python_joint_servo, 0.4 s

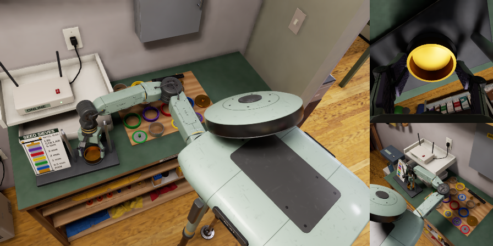R joints 21 96 -86 103 -74 85 -50, 623 295 858, -14 16 -98, -74 -67 0, 78. Torso joints 618. Base. Camera -50 462 1975, 40 -44 -80, -64 -76 11
arm.servo_j([0.365, 1.681, -1.501, 1.791, -1.290, 1.476, -0.874])
arm.gripper.move(0.078)
torso.move(0.618)
base.move(0.000, 0.000, 0.000)

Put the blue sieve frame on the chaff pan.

arm.servo_j([0.365, 1.687, -1.494, 1.789, -1.283, 1.482, -0.874])
arm.gripper.move(0.090)
